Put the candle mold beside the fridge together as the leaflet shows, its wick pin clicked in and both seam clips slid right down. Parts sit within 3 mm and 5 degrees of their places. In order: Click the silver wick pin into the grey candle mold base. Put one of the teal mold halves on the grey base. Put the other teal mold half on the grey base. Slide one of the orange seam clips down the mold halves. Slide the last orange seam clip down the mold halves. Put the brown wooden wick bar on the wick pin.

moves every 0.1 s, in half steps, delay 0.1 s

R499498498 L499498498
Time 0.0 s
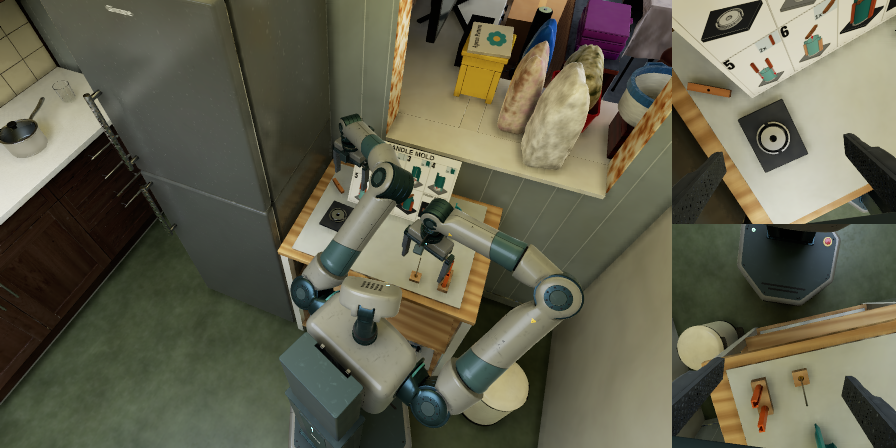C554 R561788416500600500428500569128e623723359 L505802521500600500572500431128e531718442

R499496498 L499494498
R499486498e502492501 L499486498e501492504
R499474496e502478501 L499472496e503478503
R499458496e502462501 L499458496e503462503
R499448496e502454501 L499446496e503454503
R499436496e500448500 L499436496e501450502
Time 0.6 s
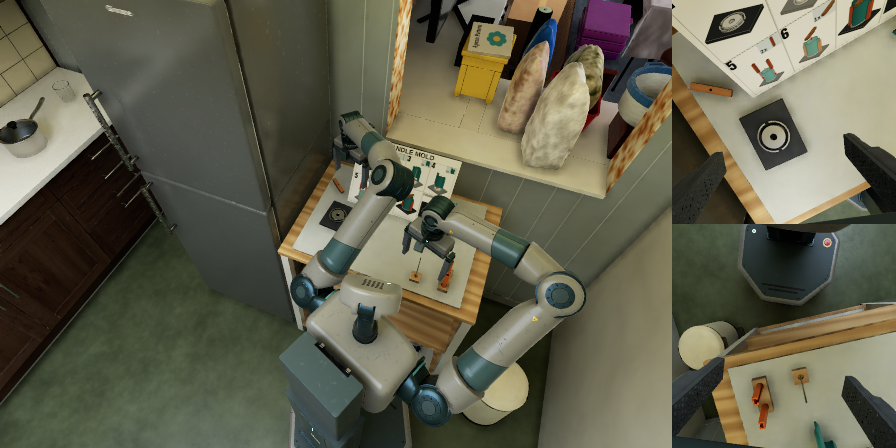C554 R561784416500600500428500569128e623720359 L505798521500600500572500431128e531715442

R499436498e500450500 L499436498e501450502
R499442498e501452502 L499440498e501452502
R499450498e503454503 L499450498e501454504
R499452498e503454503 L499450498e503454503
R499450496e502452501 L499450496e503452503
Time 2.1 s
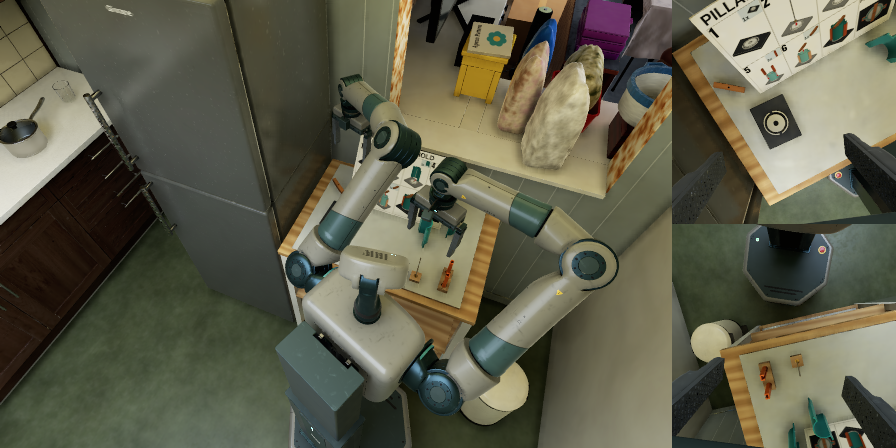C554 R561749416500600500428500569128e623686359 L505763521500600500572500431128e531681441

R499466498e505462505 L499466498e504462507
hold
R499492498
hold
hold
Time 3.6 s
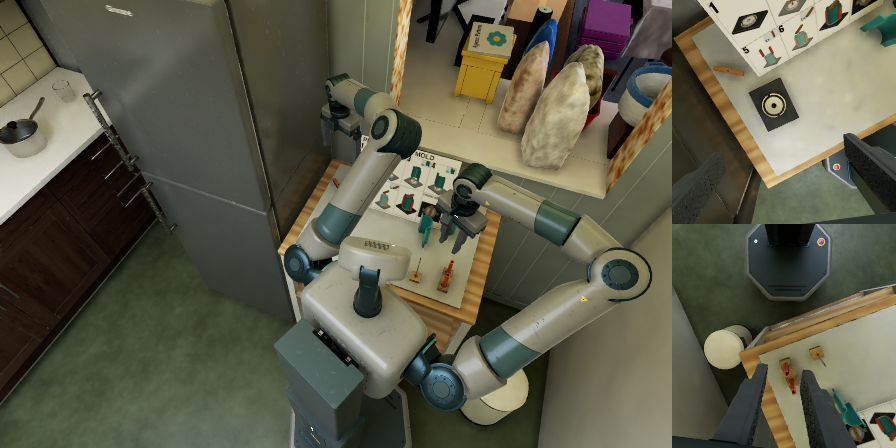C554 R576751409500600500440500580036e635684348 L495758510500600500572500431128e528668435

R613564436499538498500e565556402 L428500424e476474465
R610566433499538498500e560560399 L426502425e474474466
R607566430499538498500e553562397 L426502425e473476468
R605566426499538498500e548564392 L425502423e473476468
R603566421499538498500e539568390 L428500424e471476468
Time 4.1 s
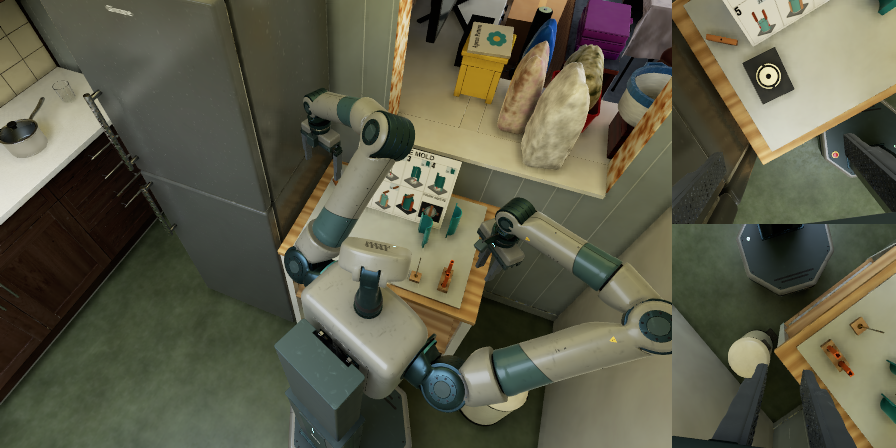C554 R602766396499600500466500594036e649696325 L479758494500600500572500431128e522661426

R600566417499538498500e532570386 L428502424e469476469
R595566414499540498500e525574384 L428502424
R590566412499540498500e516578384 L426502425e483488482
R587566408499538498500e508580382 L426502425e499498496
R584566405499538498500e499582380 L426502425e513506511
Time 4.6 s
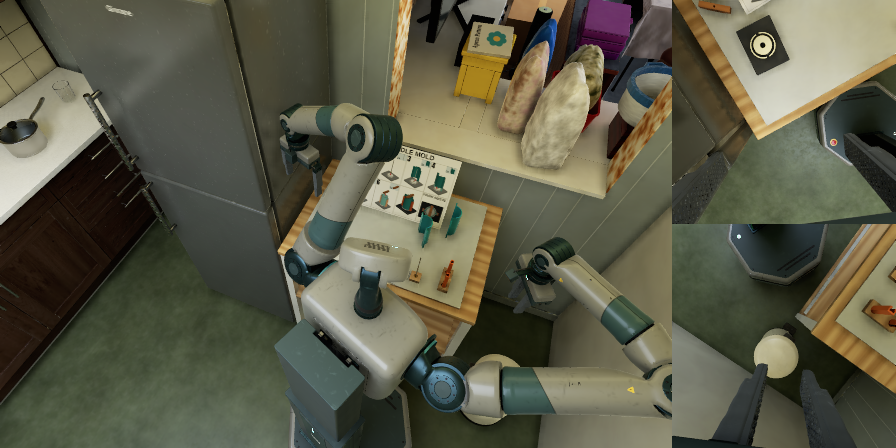C554 R624781378499600501495499600036e656712299 L464759477501600500572500431128e514656419

R582566404499538498500e489584381 L426502427e513510519
R578566398499540498500e481588383 L426502427e509510527
R573566395498538499500e471590386 L425502427e503510534
R569564393498538499500e462590388 L424502425e496508540
R566564389499538498500e453588393 L425504427e489506544
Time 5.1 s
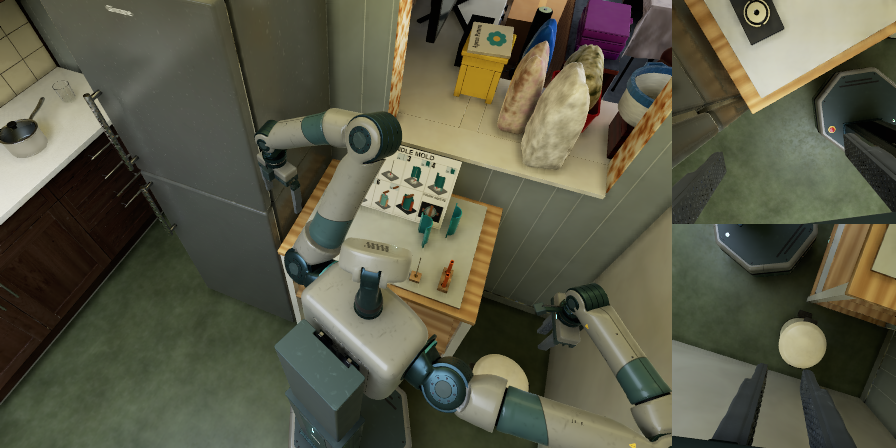C554 R643796356499600501525499597036e654732271 L449759460501600501572500431128e514656421

R562562390499538498500 L431502436e485506545
R558560391499536498500 L442502445e485506543
R547550407498530499500 L460500465e492506533
R537538428498524499500 L479500483e499506521
R522522459 Le505506509
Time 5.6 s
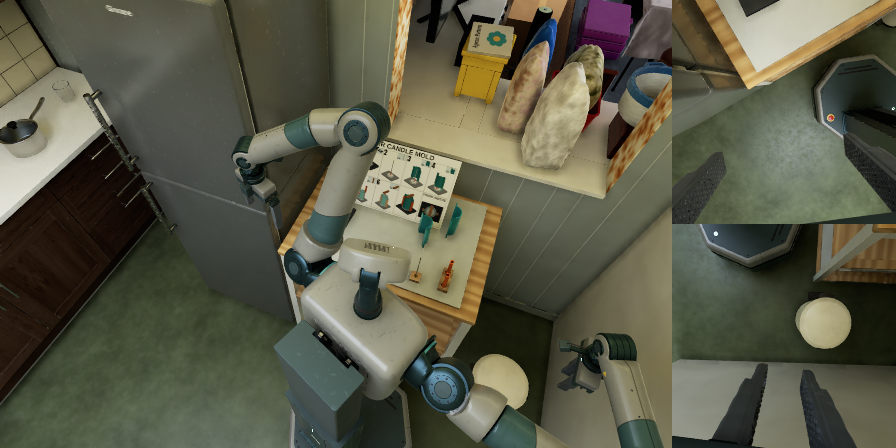C554 R657811332499600501551500586036e642751249 L436760446501600501572500431128e509656429

L496500501500500500500
R501500496
hold
R498496499
hold
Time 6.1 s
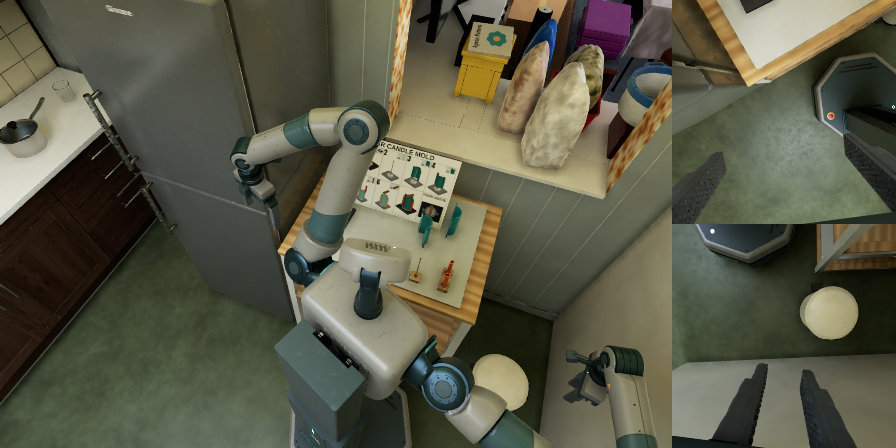C554 R660814327500600500555500583036e639755245 L435760446500600501572500431128e509656430

hold
L496500499
R496496501 L494500500
hold
hold
R496496499
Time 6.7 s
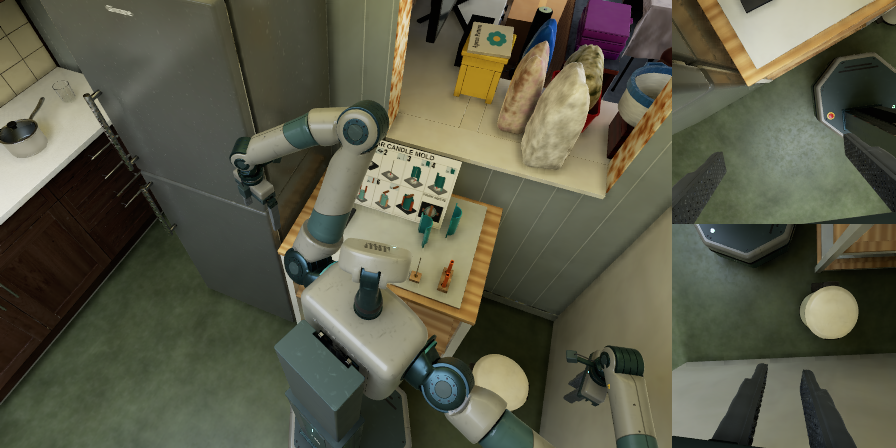C554 R660813327500600500555500583036e639755245 L435760446500600501572500431128e509656430

hold
hold
B500502501
B499508507
L494500502 B498518517
B497529527
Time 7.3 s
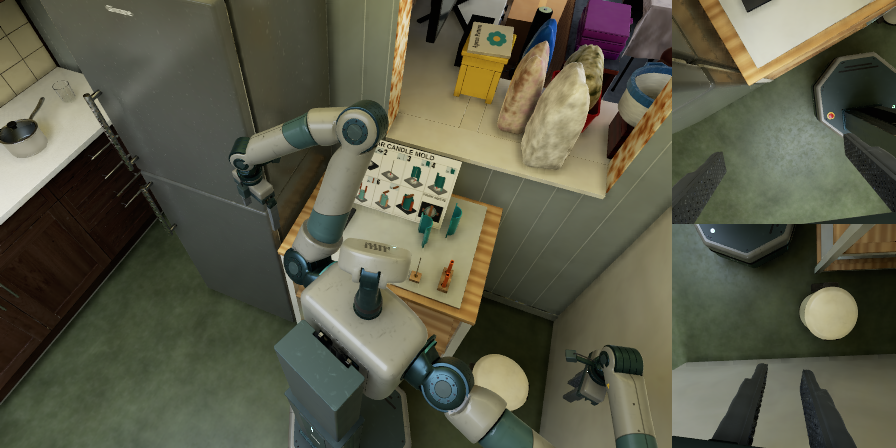C554 R659814329500600500555500584036e639755247 L433759446500600501573501431128e507656431

B496539536
B494548544
B493555551
B492561556
B491564560
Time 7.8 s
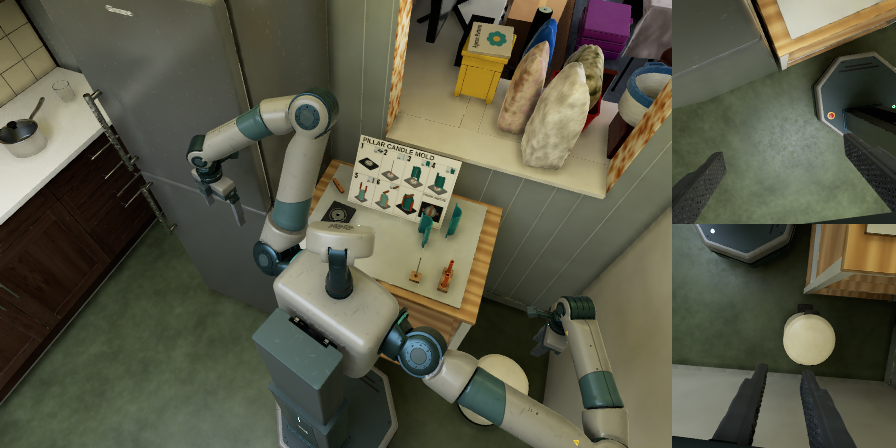C554 R641813365500600500542500591036e633754280 L401760448500600500582500442128e475656444

B491566562
B491566562
B491565560
B491561557
B493555552
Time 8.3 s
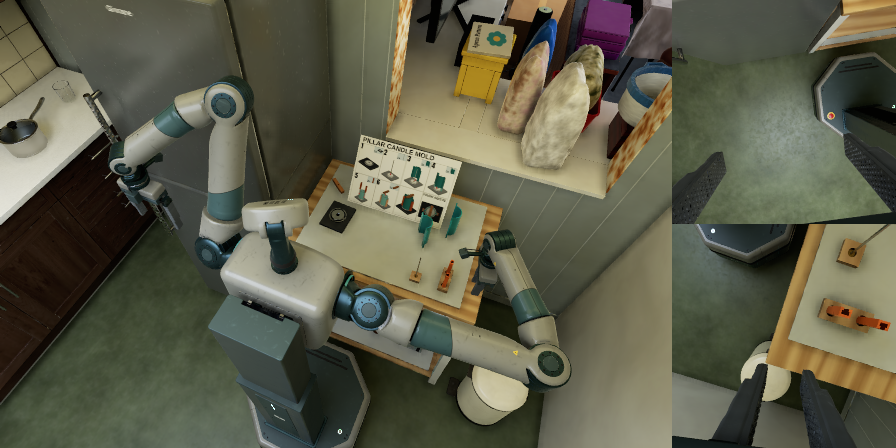C554 R603813415500600500521500598036e615755330 L350760441500600501593500462128e425656454

B494548545
B495540537
B497531529
B498520519
B499509509
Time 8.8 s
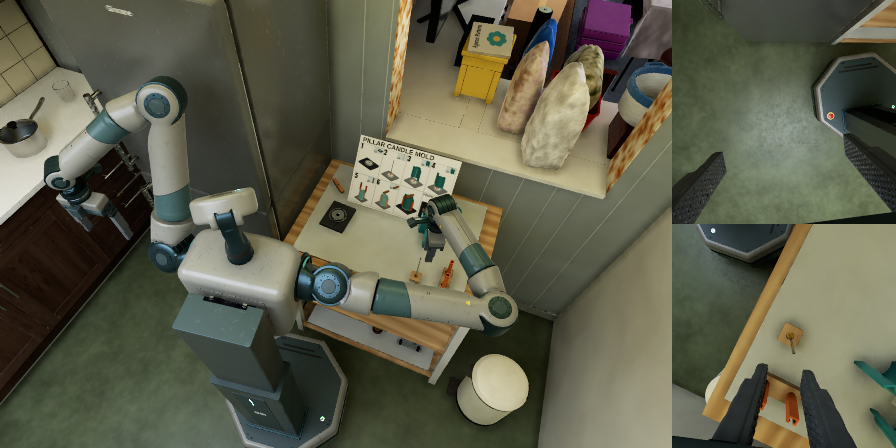C554 R570813443500600500505500600036e595755362 L316760430501600501597500477128e389656454

hold
hold
R502500499
hold
hold
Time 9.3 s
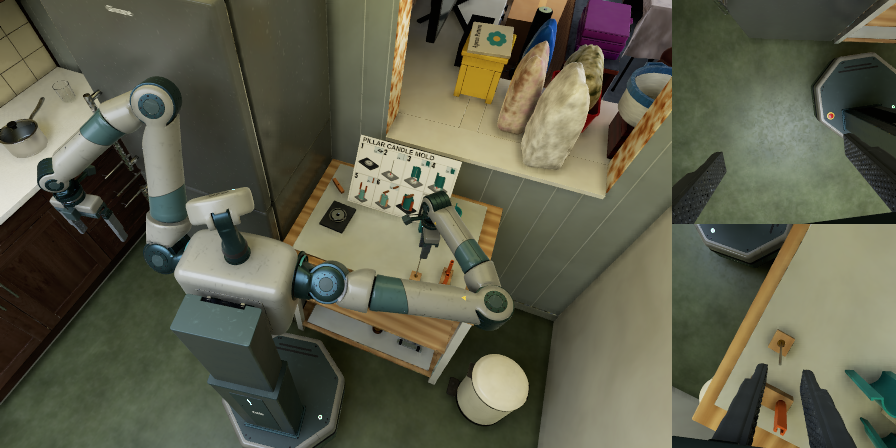C554 R569814446500600500503500600036e593755365 L315759428500600501598500479128e385656454

hold
hold
hold
hold
E488500
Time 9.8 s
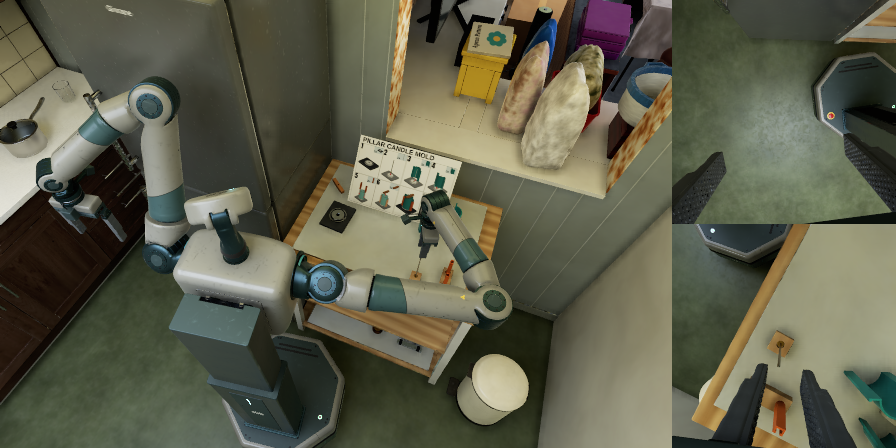C554 R568813446500600500503500600036e593755365 L314760428500600501598500479128e385656454

E464500
E431499
E398499
E372499
E357499
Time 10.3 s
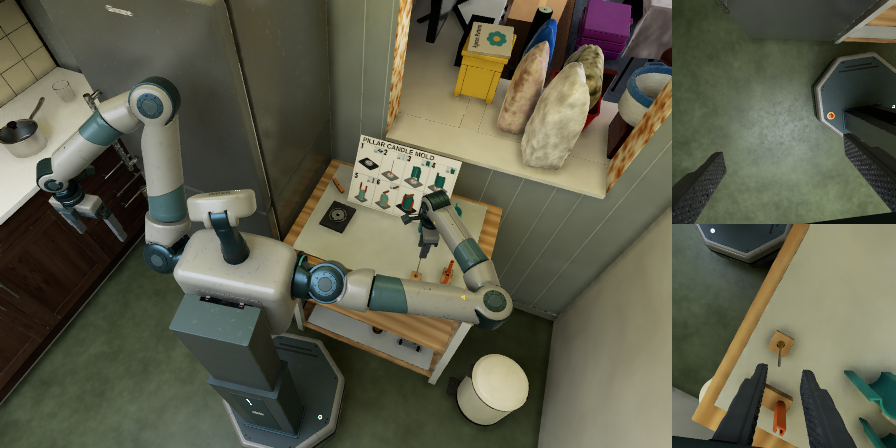C554 R568813446500600500503500600036e593755365 L314760428500600501598500479128e385656454

E354499
E363499
E384499
E414500
E450500
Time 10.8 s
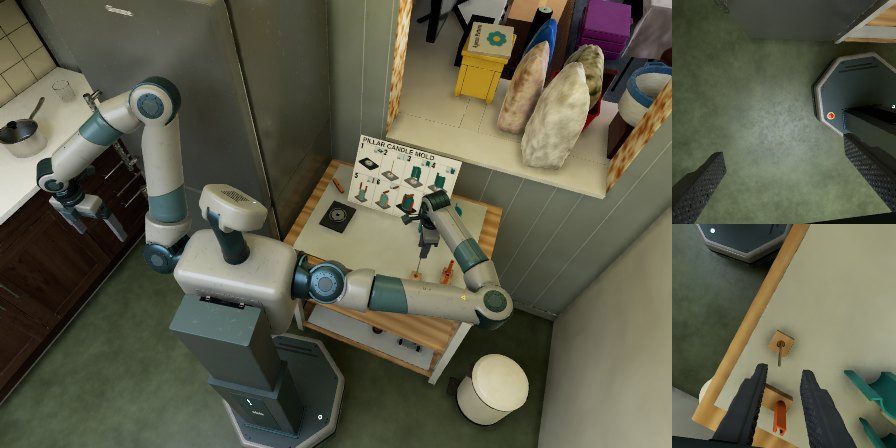C554 R568813446500600500503500600036e593755365 L314760428500600501598500479128e385656454

hold
hold
hold
hold
hold
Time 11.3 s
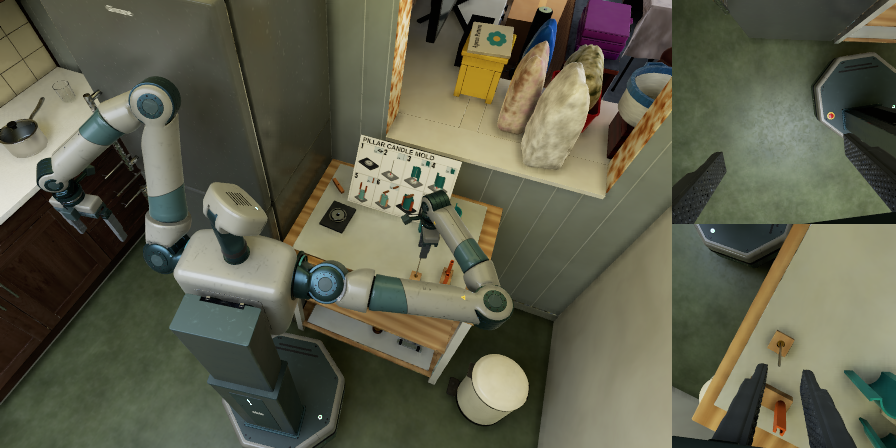C554 R568813446500600500503500600036e593755365 L314760428500600501598500479128e385656454

hold
R504520493
R508546488
R508578488
R504596493
R500608494
R497610497
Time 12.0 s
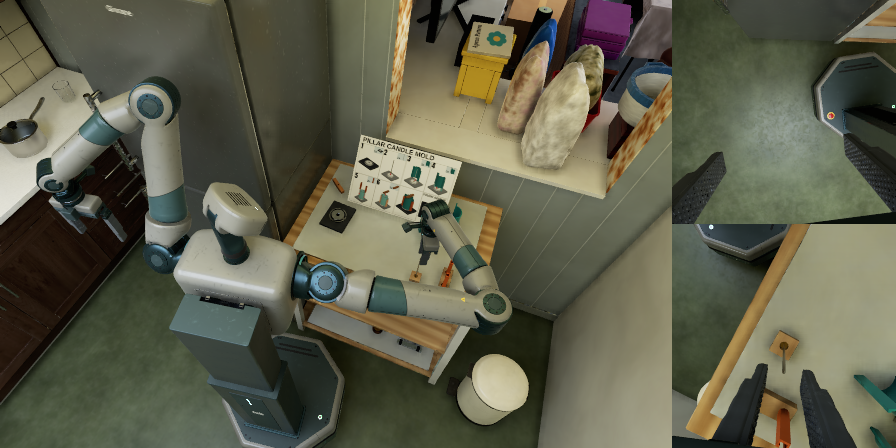C554 R569825444500600500503500600036e593757363 L314759428500600501598500479128e385656454

R497610497
R498604499
R498584499
R498560499
R497532497
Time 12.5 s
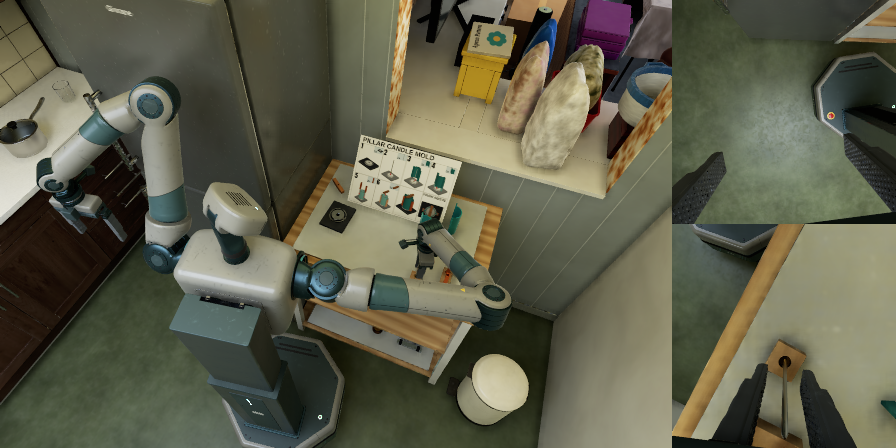C554 R570850444500600500503500600036e594756368 L314760428500600501598500479128e385656454

hold
hold
R497496500501500498464
hold
hold
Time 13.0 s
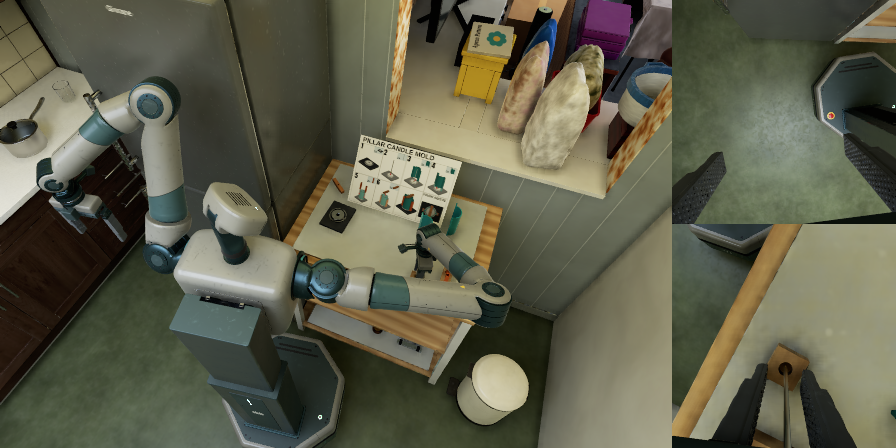C554 R569853444500600500503500600035e594756368 L314760428500600501598500479128e385656454

hold
hold
hold
R498478499
R497460500
R489444507500504500500
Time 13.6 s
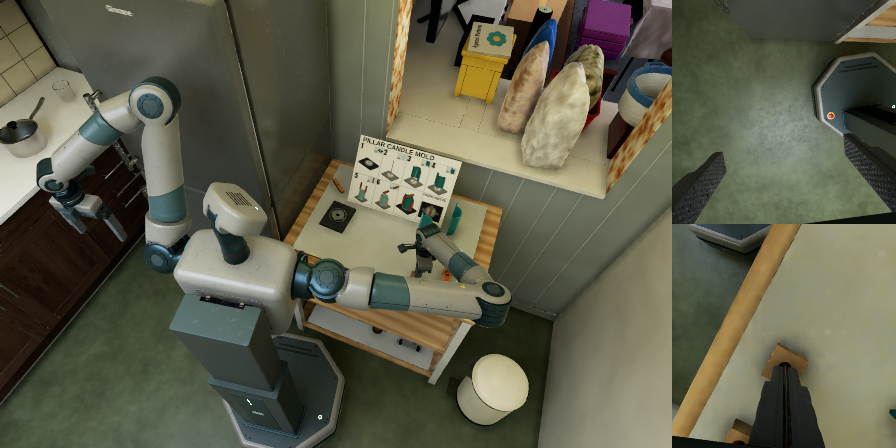C554 R569852444500600500503500600003e594756367 L314760428500600501598500479128e385656454

R477442517500510500500
R451454542500522500500
R426468568500534500500
R405480587500544500500
R397484596500550500500
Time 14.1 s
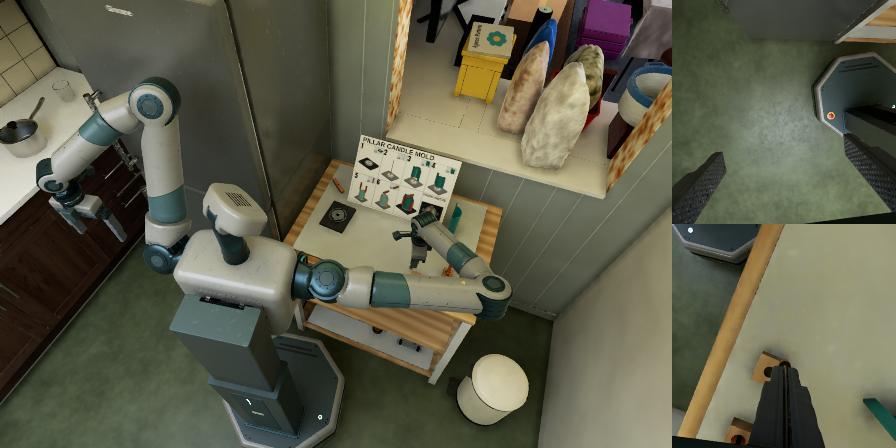C554 R562842451500600500515500599003e595753376 L314759428500600501598500479128e385656454

R393484598500550500500
R393482598502552501500
R393482598502552501500
R391482596502552501500
R391484599502552501500e443478649 L497500497
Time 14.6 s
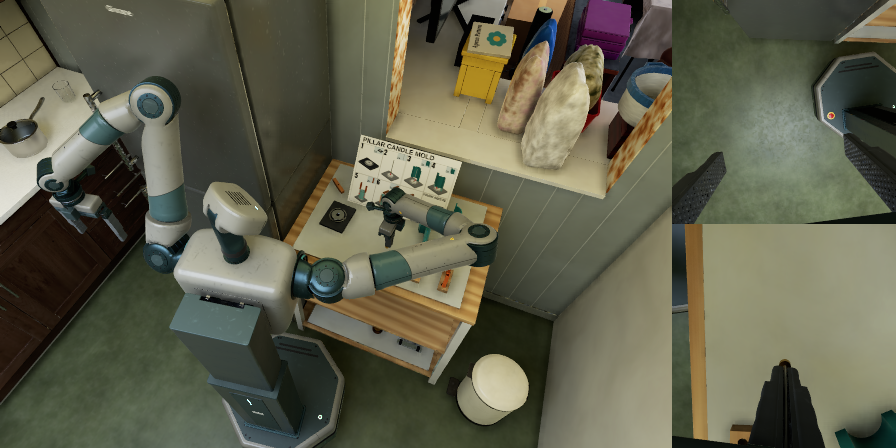C554 R540839472501600499551500586003e591745411 L314760428500600501598500479128e385656454

R391484599502552501500e436480643
R391484599503552500500e430482635
R391482599503550500500e422488628
R393484598503550500500e414490621
R393484598502550501500e413494610
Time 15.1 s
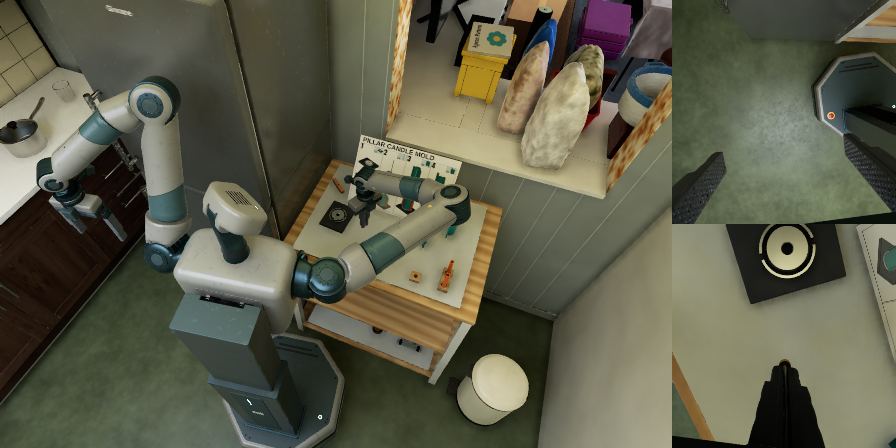C554 R516836495501600499580500559003e576740443 L314760428500600501598500479128e385656454

R395494595502550501500e407502605
R403506588502548501500e409510593
R428524565503536500500
R455534540503522500500
R480530517
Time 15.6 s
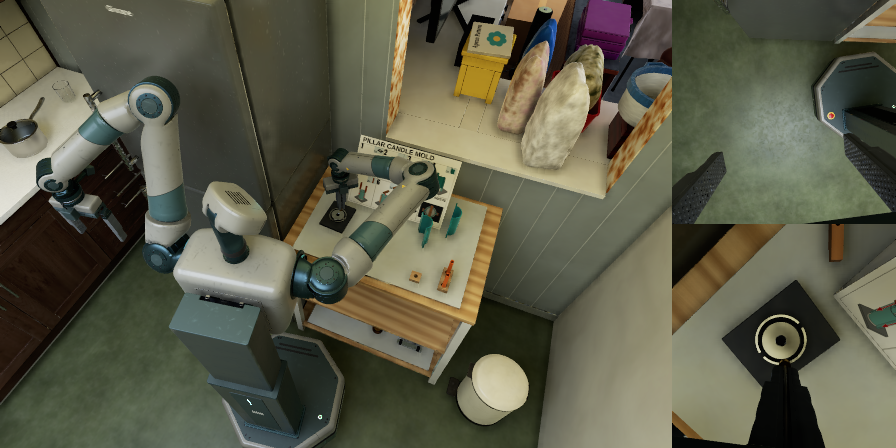C554 R494836515501600499596500527003e557741465 L314760428500600501598500479128e385656453

hold
hold
hold
hold
hold
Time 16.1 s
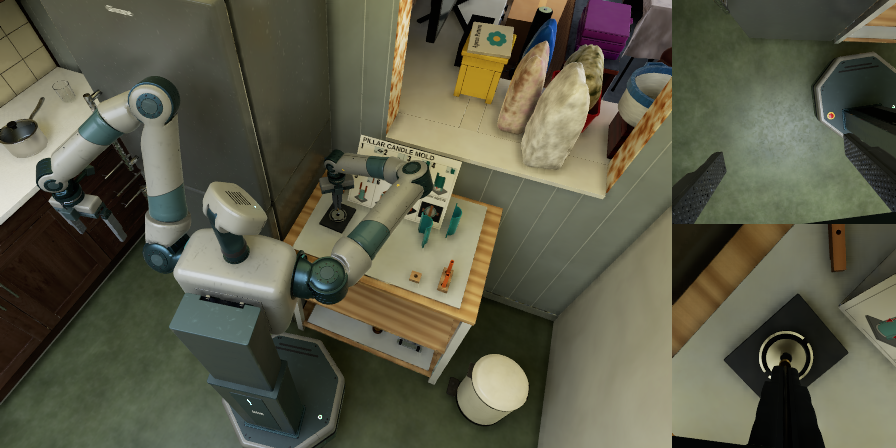C554 R492840517500600500597500523003e554743467 L314760428500600501598500479128e385656453

hold
R501514498
R503528497
R503538497
R503534497
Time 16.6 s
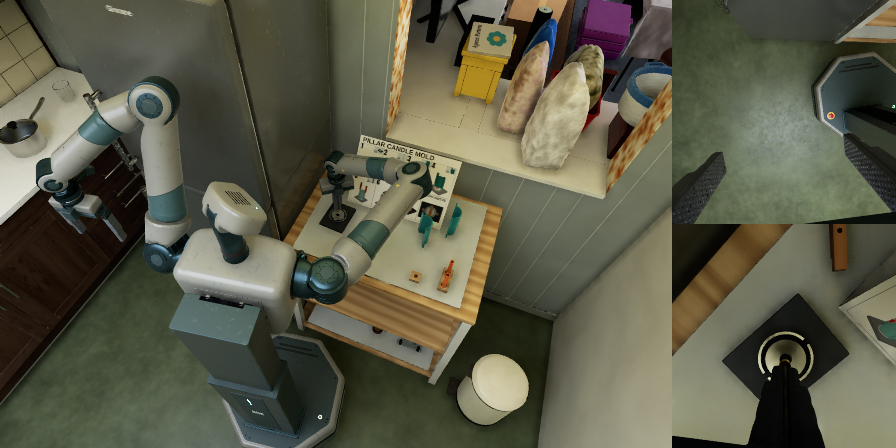C554 R492843517500600500597500523003e554745468 L314760428500600501598500479128e385656453

R501530498
R500526497
R500522497
R500522497
R501524498
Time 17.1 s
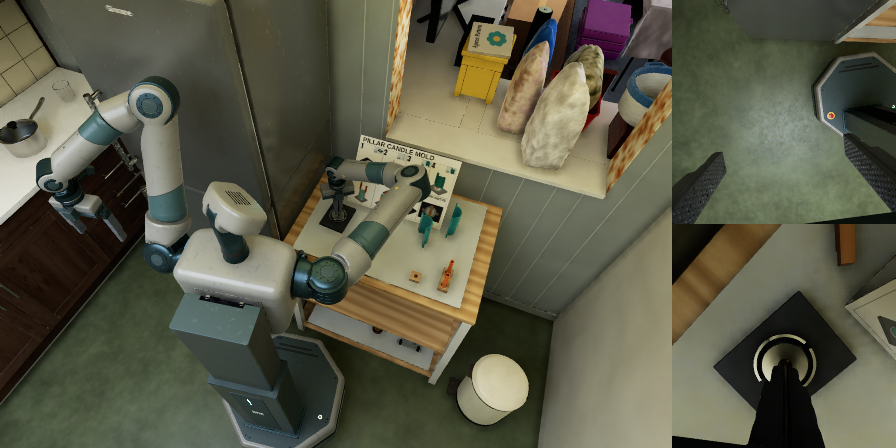C554 R492849517500600500597500523003e554749468 L314760428500600501598500479128e385656453

R500524497500502500500
R501526498
hold
R501526498500500500500
hold
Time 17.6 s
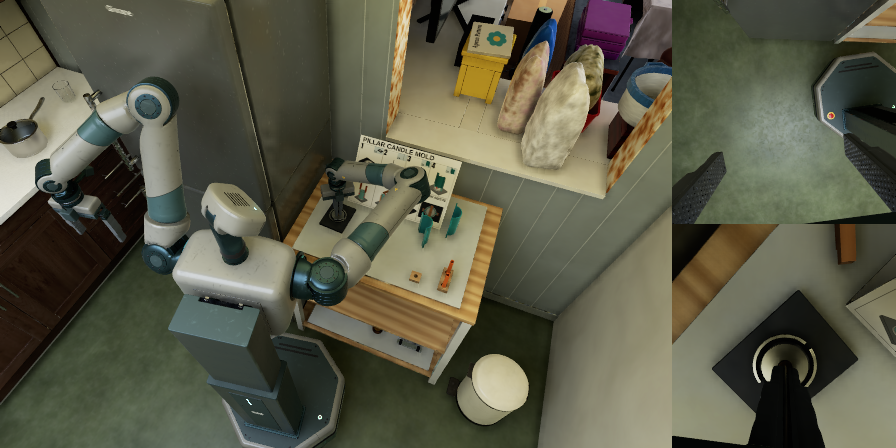C554 R492850517500600500598500522003e553750468 L313760428500600501598500479128e385656454

hold
R500516497
R500508497
R500500497
R500492497
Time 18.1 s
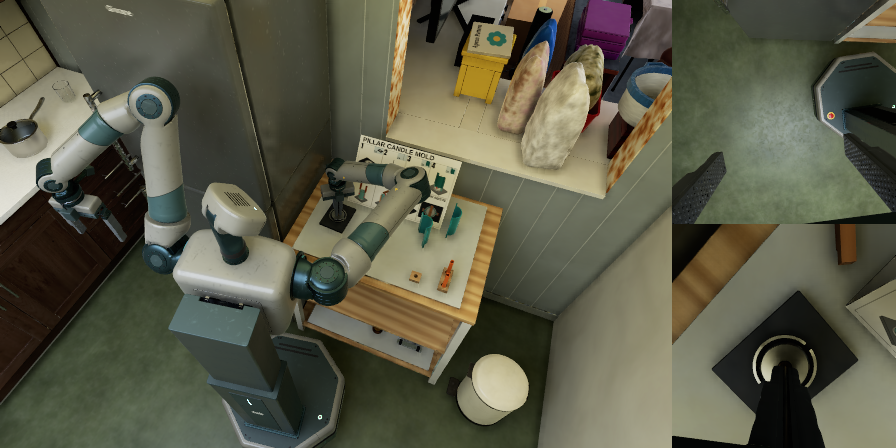C554 R492850517500600500597500522003e554750468 L314760428500600501598500479128e385656454

R500490497
hold
R498490499
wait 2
R498494499
R498498499500500500527
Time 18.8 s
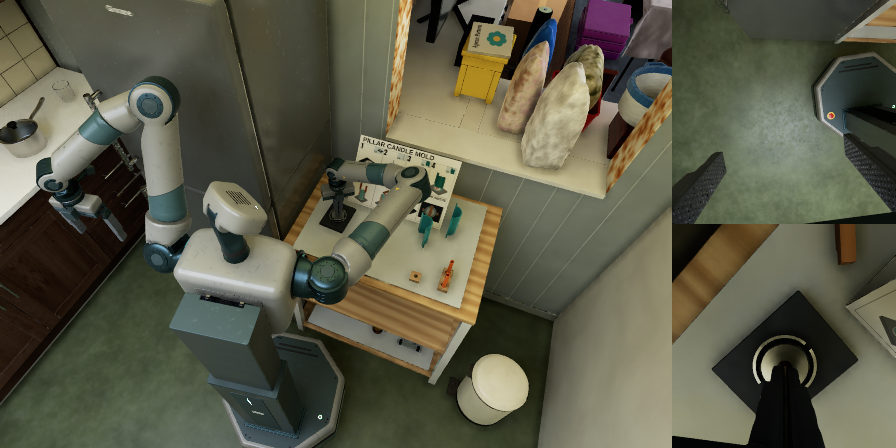C554 R492850517500600500597500522003e554750468 L314760428500600501598500479128e385656453

hold
R500498497
hold
R503498497
R501476498e501484498
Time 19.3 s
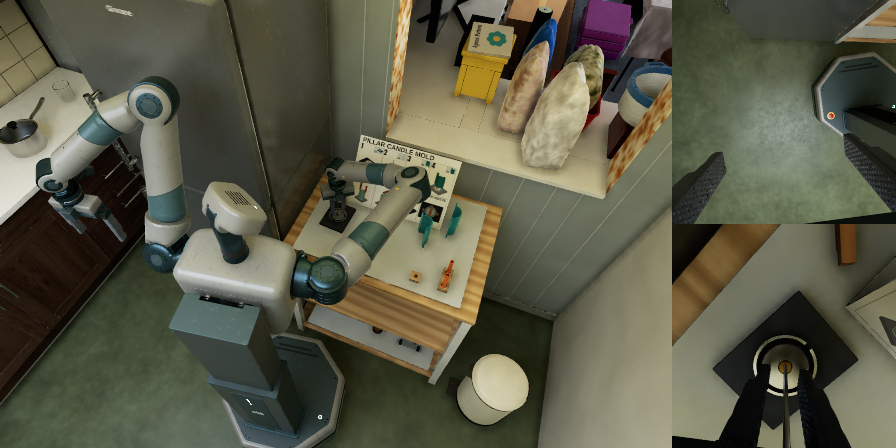C554 R492850517500600500597500522030e554750468 L314760428500600501598500479128e385656453

R500448497e504468495
R500418497e502450494
R498402496
R498394499
R500392497
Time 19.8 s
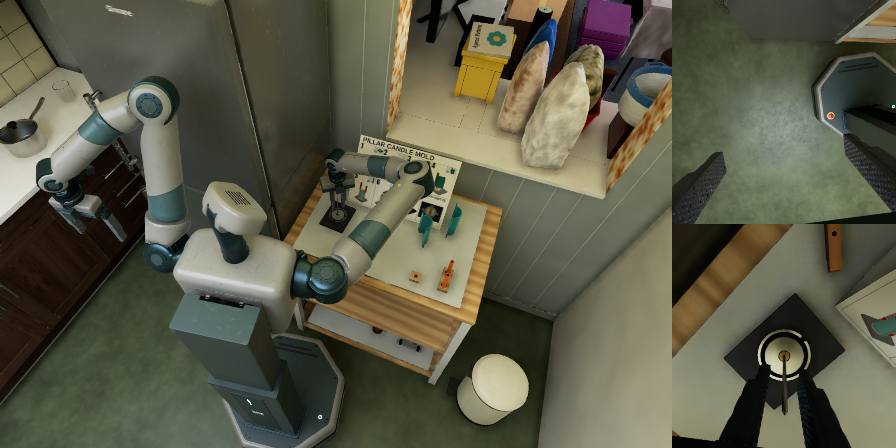C554 R492836517500600500597500522030e555742467 L314760428500600501598500479128e385656453

R500394497
R504398495
R521418491
R546444484500502500497e526468467
R580474474500504500500
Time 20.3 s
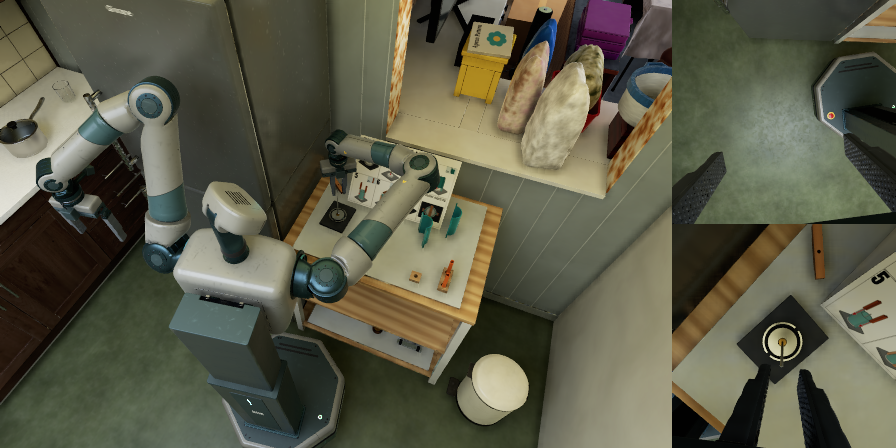C554 R494815516500600500597500522030e557731463 L314760428500600501598500479128e385656453

R612492464500506500500
R630502459500506500500
R639504458500506500500
R640504457498506499500
R638504455498508499500e561518410
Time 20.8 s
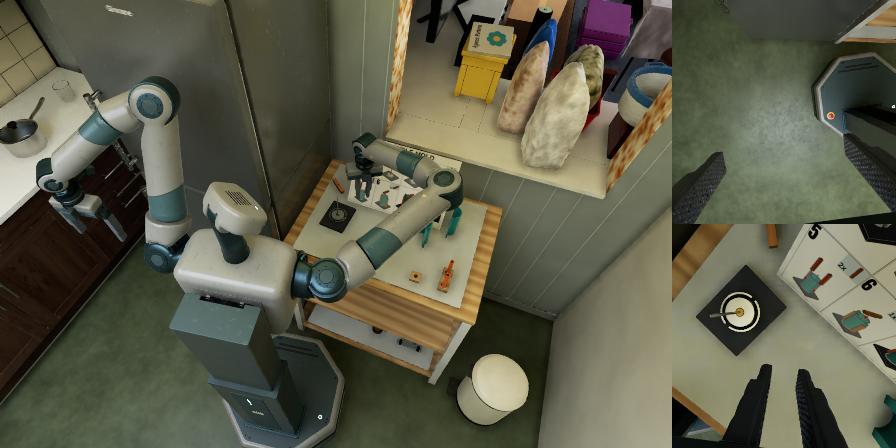C554 R520814509499600501598500518027e572731446 L314760428500600501598500479128e385656453

R637504457e555512408
R636504458500506500500
R637504457500506500500
R639504458498508499500
R639504458500508497500
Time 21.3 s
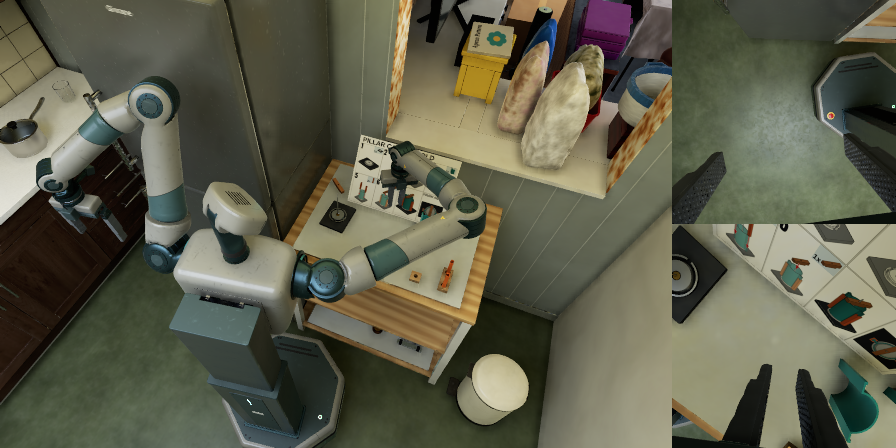C554 R554815499499600500599501513027e587736421 L314760428500600501598500479128e385656453

R636506458500506497500e525516431
R633514459501506498500
R622524462501506498500
R591536470
R555542482
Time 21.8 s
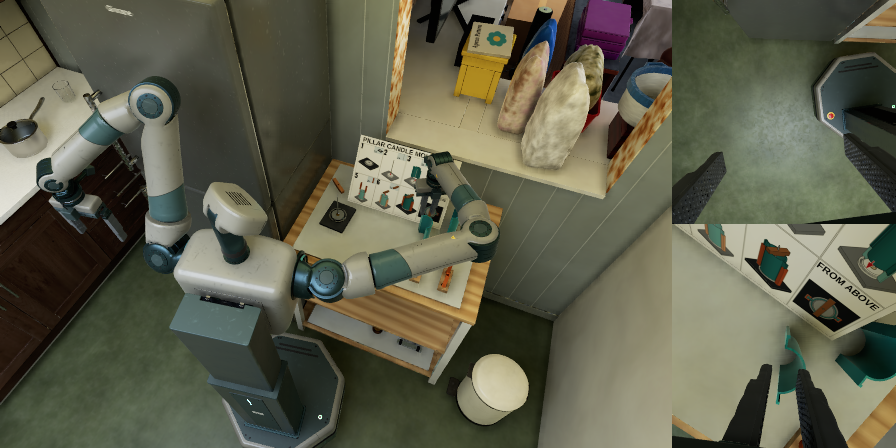C554 R581819492499600501600501508027e591740409 L314760428500600501598500479128e385656454

R523532491498502499500
hold
R498502499
hold
hold
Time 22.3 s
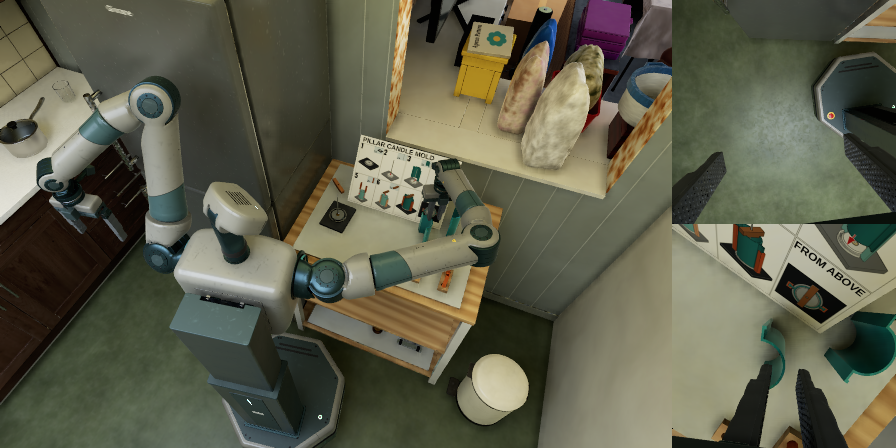C554 R586824491499600500600501507027e592743407 L314760428500600501598500479128e385656454

hold
hold
hold
R496496499
hold
hold
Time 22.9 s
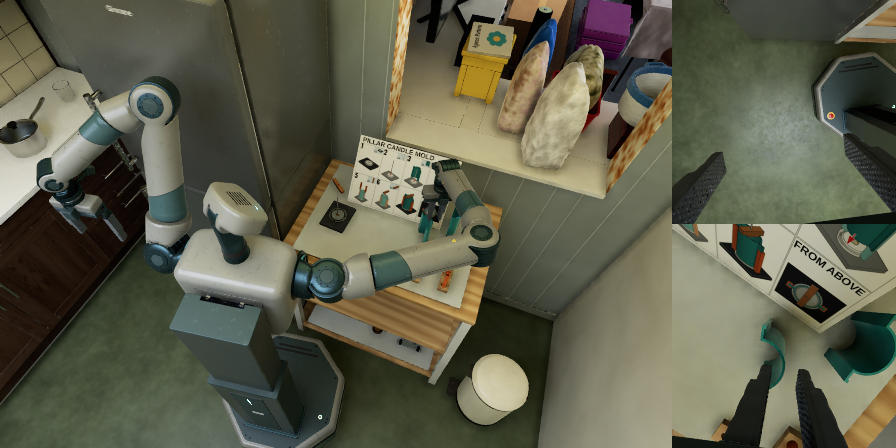C554 R586824491499600500600501507027e592743407 L314760428500600501598500479128e385656454

hold
R496518499
R494538500500500497500
R494556500
R496558502
